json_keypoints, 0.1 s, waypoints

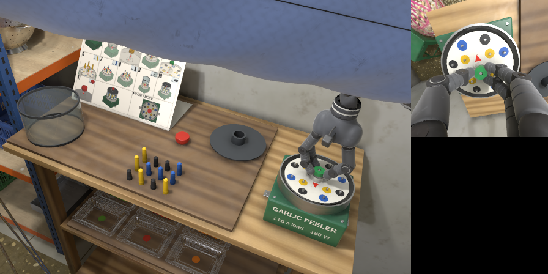R 799 -483 157, 0 1 -100, -10 99 1, 17, tips 0 -21 176, 15 19 178, -15 18 178. Camera 114 -702 752, 57 53 -63, 72 -69 7
{"arm": {"points": [798.2, -483.8, 277.0, 800.6, -501.5, 157.0, 796.8, -464.8, 157.1], "thumb": [0.0, -20.6, 176.3], "index": [15.2, 19.4, 177.6], "middle": [-15.2, 18.3, 178.1]}}

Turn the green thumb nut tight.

{"arm": {"points": [794.9, -482.7, 278.0, 788.5, -491.1, 157.9, 802.7, -473.7, 158.0], "thumb": [0.0, -11.0, 172.3], "index": [15.2, 11.7, 175.7], "middle": [-15.2, 10.5, 175.5]}}
